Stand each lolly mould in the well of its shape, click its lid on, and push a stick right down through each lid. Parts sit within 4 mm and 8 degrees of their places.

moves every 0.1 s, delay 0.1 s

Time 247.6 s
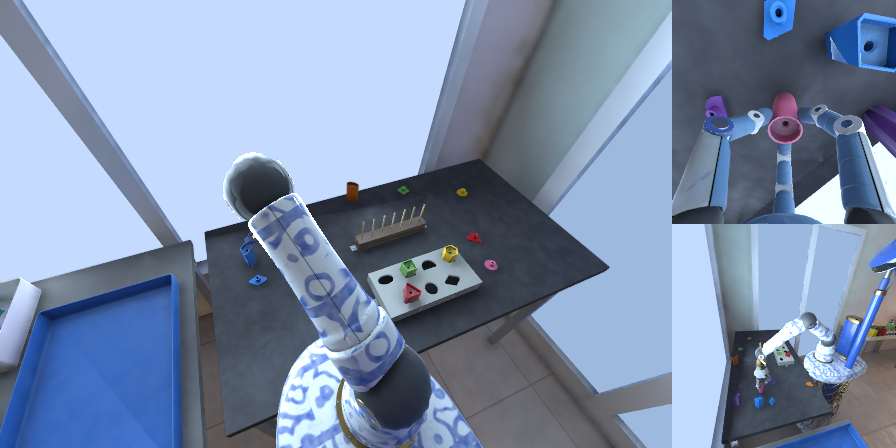C549 R460683387500600500468500595033t500477646i522513646m479512646e475568326

R534480490i489494495m510494495
R548478487500501500500t500510496i487493494m512493494
R554477484t500511496i486492494m513492494
R555477484t500512495i485492493m515492493
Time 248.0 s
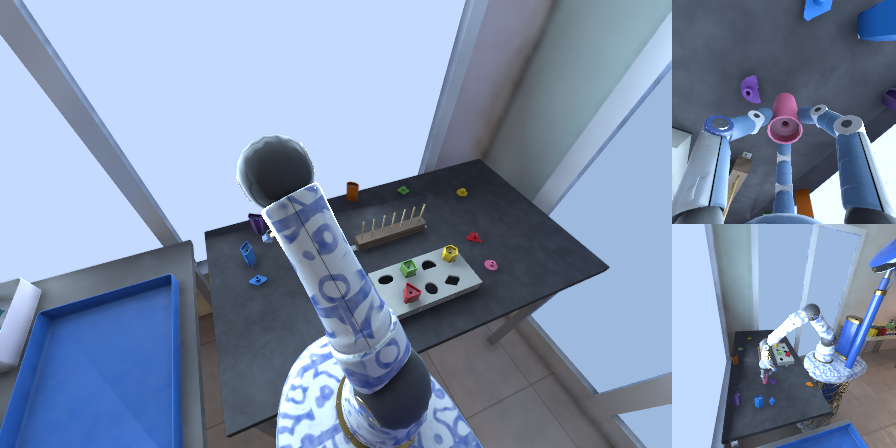C549 R478674381500600501469499595032t500477646i522512646m479512646e486556321

R557477484499502499500
R557478484e526479484
R557479483
R557480483500502499500
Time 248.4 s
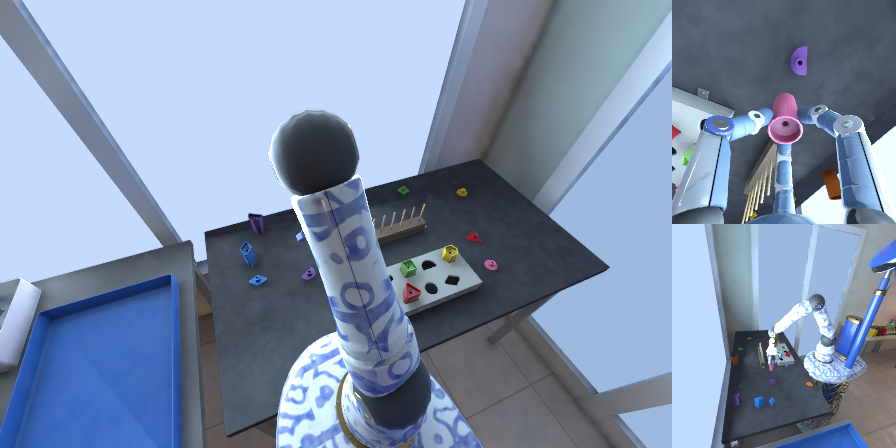C549 R503664373499600500470500596032t500477646i522513646m480512646e499546314

R558482484
R558483484499502500500
R558485483
R560488482499501499500
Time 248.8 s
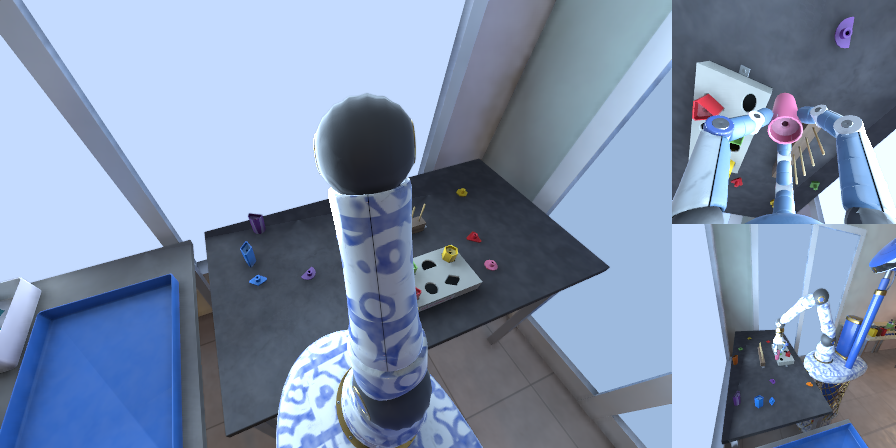C549 R525658367499600500473499596032t500477646i522513646m480512646e508541309

R560492483500501499500
R560496483500502499500
R560503483
R558511484499501499500
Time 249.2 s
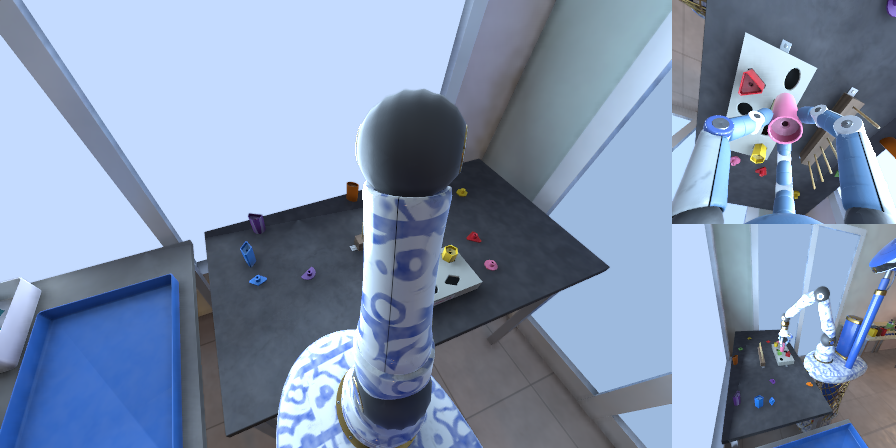C549 R554656358499600500475499597032t500477646i522513646m480512646e520539307

R550521486499501499500
R542528488500501499500
R528527492
R515521496
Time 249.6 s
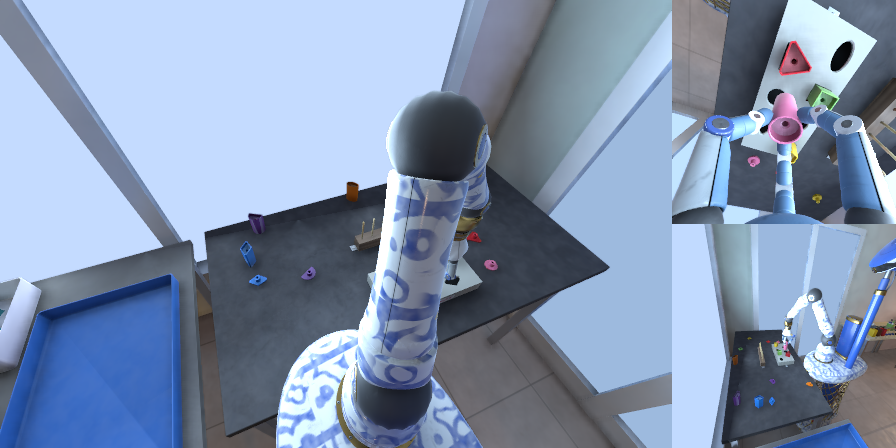C549 R572666352499600500476500597032t500477646i522513646m480512646e529545317

R506511498
hold
hold
hold
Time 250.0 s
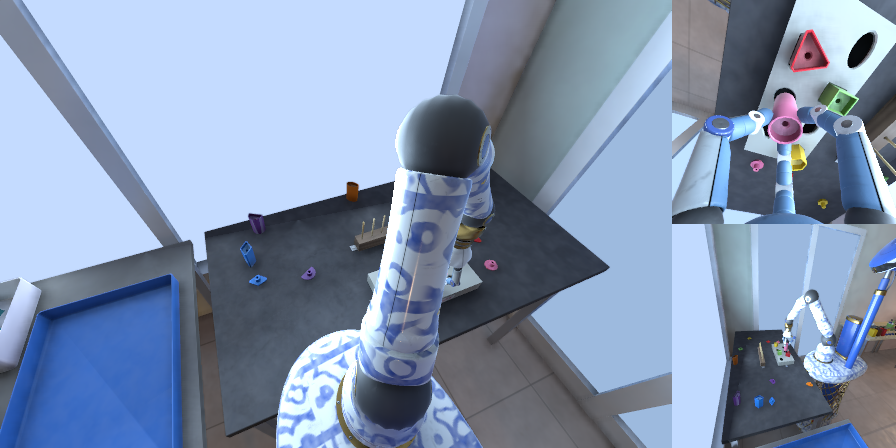C549 R574669352500600500476500597032t500477646i522513646m480512646e531546319

R499506500499502500500
R499514500498504500500
R500522500
R500525500e507513518
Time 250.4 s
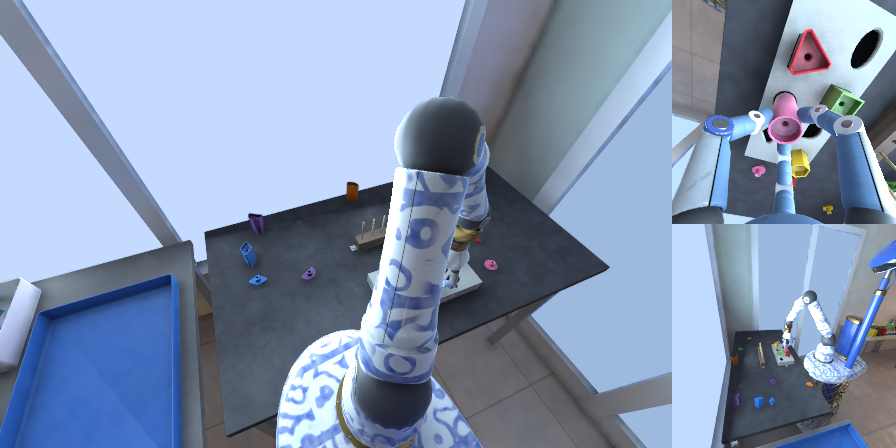C549 R574675352500600498479502598032t500477646i522513646m480512646e532549324

R500522500i484492493e506512515
R500517500
R500509500
R500502499
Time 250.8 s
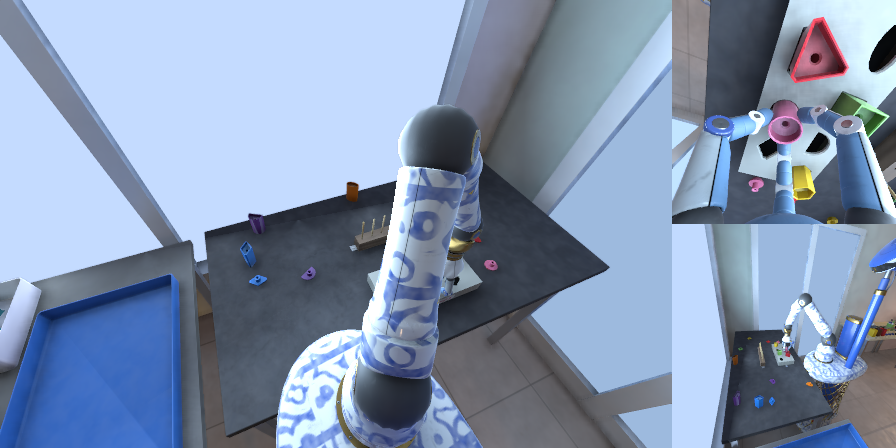C549 R574683352500600498479502598032t500477646i522513646m479512646e534553329

hold
hold
Rt500509496i488494495m511494495
R500499500t500503499i496498499m504498499
Rt500499500i501500500m499500500
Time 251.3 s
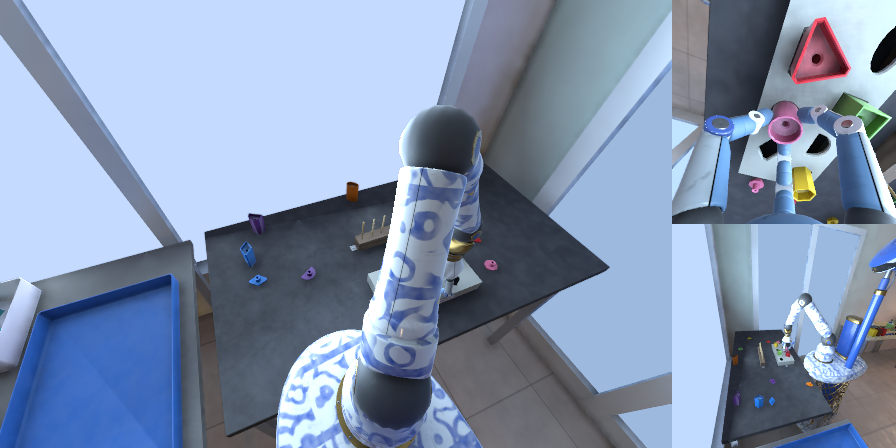C549 R574683352500600498479502598033t500477646i522513646m479512646e534553329

Rt500499500i501501500m499500500
Rt500498500i501501500m499501500
R500497500t500498500i502501500m498501500
R499486500t500494500i505503500m495503500
R495475501t500493500i505503500m495503500
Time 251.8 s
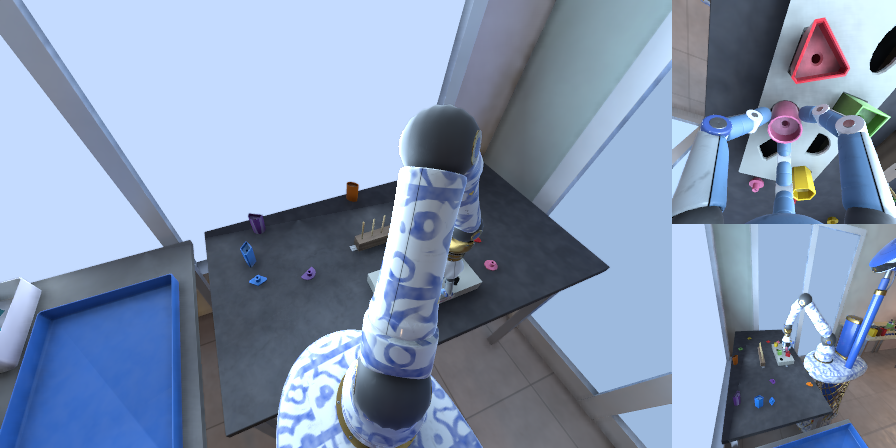C549 R573682352500600498479502598039t500474646i525514646m477514646e533552327

R475476505500498500500t500494500i503502500m496503500
R453483510500496500500
R441489514500495500500i501500500m498501500
R438494514500495501500
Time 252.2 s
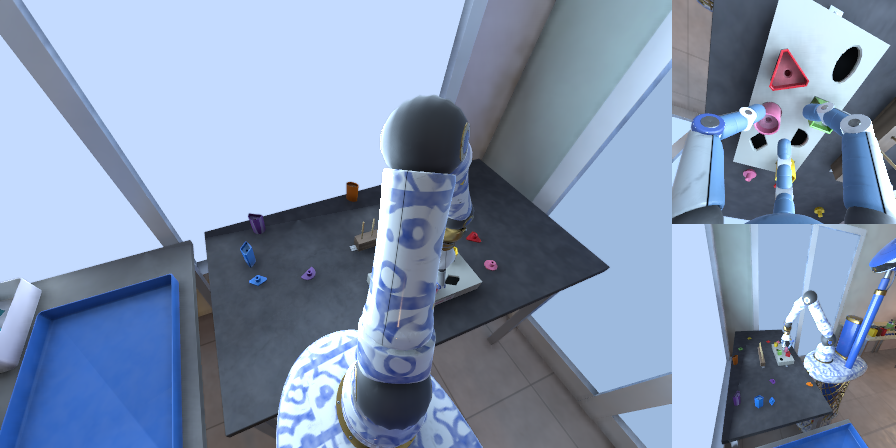C549 R560672355500600499475501597050t500467646i528517647m472517646e521546320

R437497514500494501500
R438498513500494500500
R436499513500493500500
R437500513500492501500e471503496
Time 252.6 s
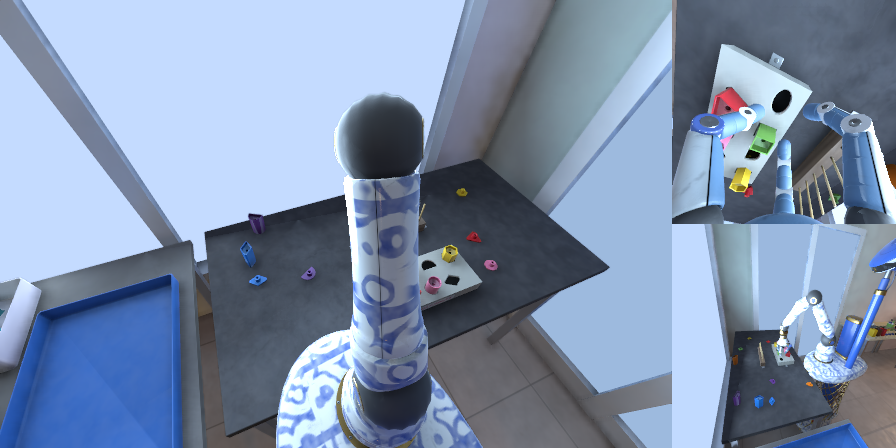C549 R532671361501600499467502594051t500467646i529517647m471517646e509545316

R437501514500492501500
R437501514501492501500
R438501514501492501500
R438502513500492501500
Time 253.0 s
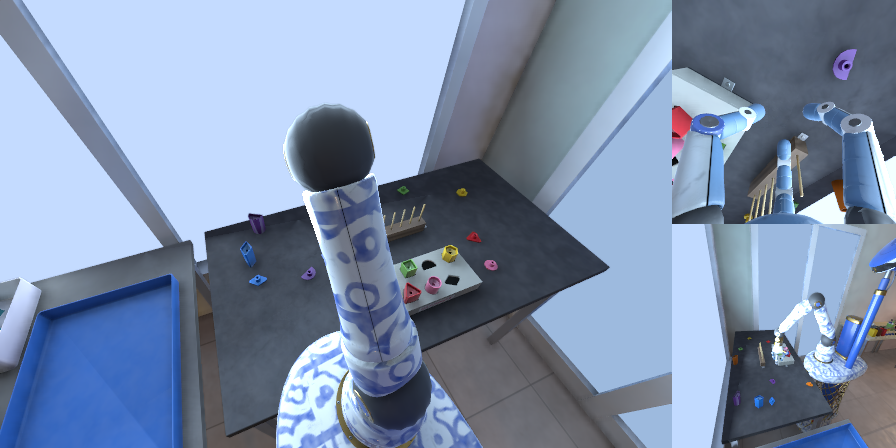C549 R504671368501600499455501590051t500467646i529517647m471517646e496548315

R437502514500493501500
R437502514501493501500
R437503514501493501500
R438504513500493501500
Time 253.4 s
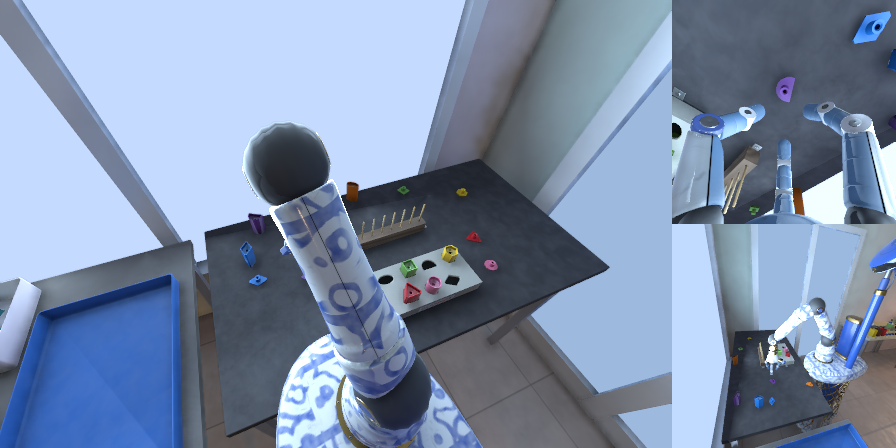C549 R476672374501600499446501584051t500467646i529517647m471517646e483555317

R438504514500493501500
R438504514501494501500e471526504
R442504513501496501500
R446504512501497501500
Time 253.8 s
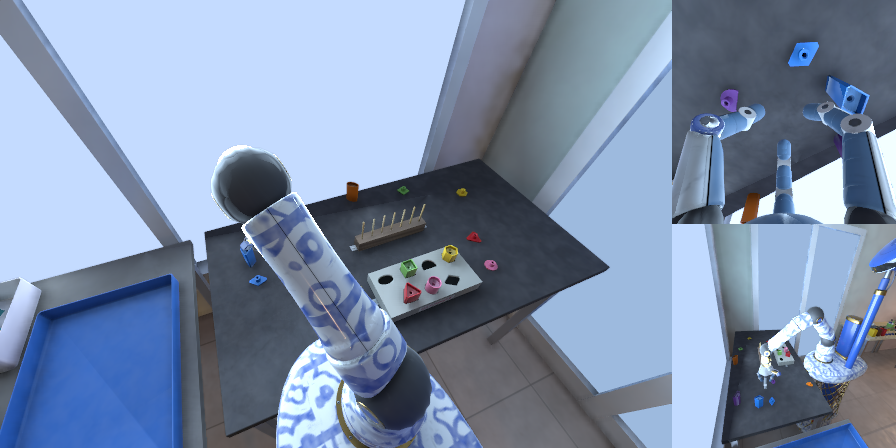C549 R448674380501600499438501578051t500467646i529517647m471517646e471566319

R459504510
R472504507
R487502504
hold
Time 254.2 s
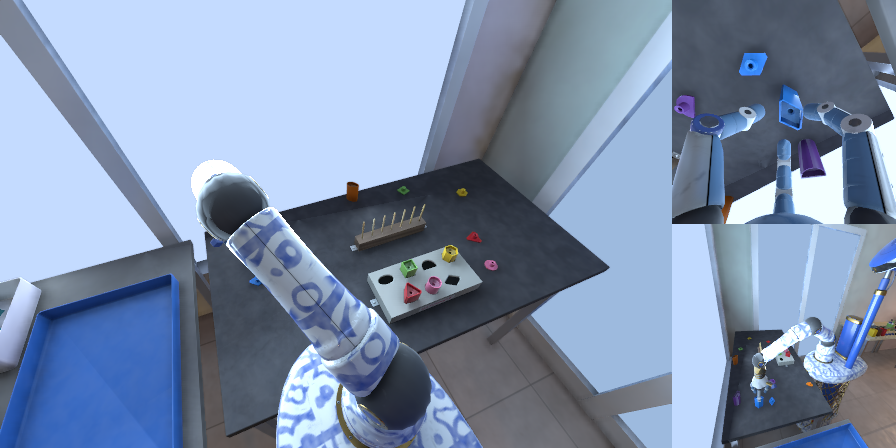C549 R432676384501600500436501577051t500467646i529517647m471517646e465574321

hold
hold
hold
hold
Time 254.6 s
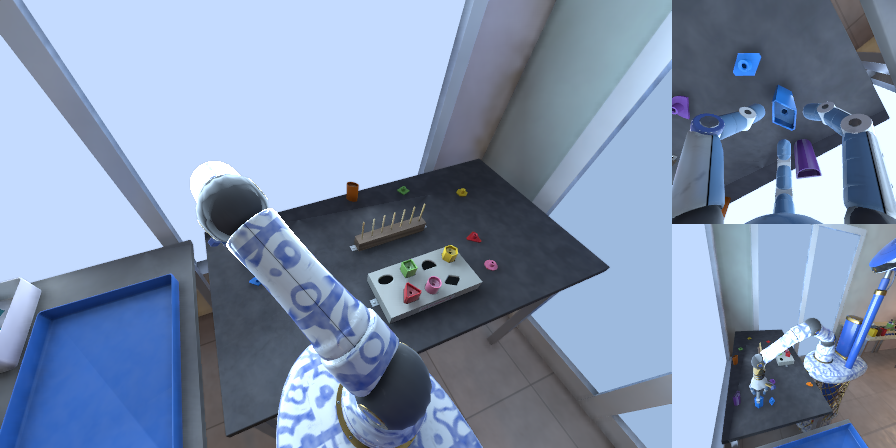C549 R432676384501600500436500577051t500467646i529517647m471517646e465574321

R501509501500499500500
R501518502
R501518502
R501515500
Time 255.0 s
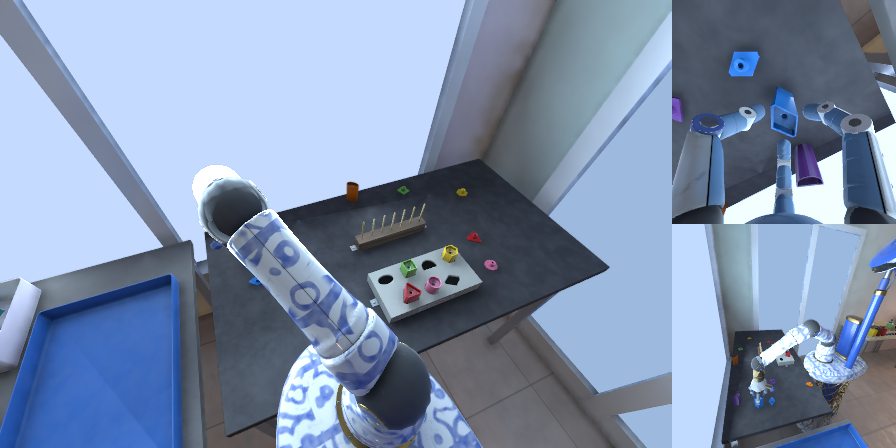C549 R432681384501600500436500577051t500467646i529517647m471517646e465576322

R501508500
hold
hold
hold
Rt500505500i495497500m504497500
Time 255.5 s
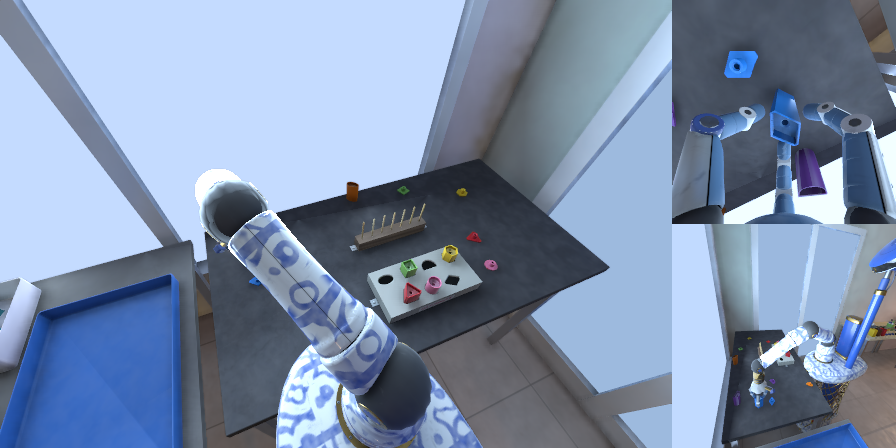C549 R432684385501600500436500577051t500467646i529517647m471517646e464578323

Rt500511500i490495500m509495500
Rt500506500i496498500m505497500
Rt500504499i494497498m506497498
Rt500508497i489493495m511494496
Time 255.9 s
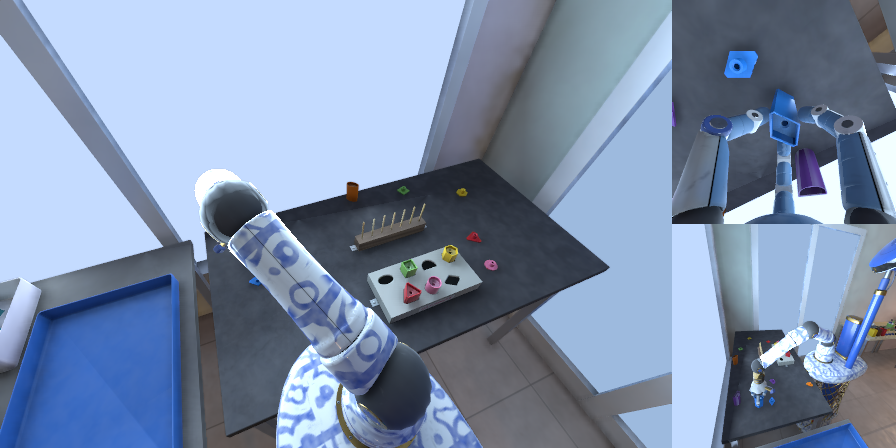C549 R432684385501600500436500577036t500475646i523513646m477513646e464578323

Rt500507498i490494497m509495497
R505496499t500507498i491495497
R513490497500502500500t500507497i489494495m509495496
R528484496500505500500t500508497i489493495
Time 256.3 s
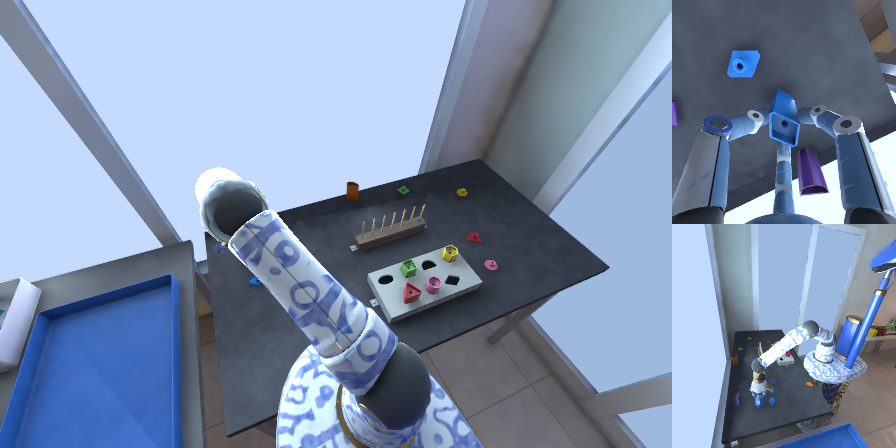C549 R435682384501600500437500577032t500476646i521513646m479512646e466576322

R545480494500507500500i489493495m510495496
R555478492500510500500t500509496i487492494m512495495
R558477491499512499500t500510495i486491493m513494494e524468488
R558477491499513499500t500511496i485490493m514493494e523471488
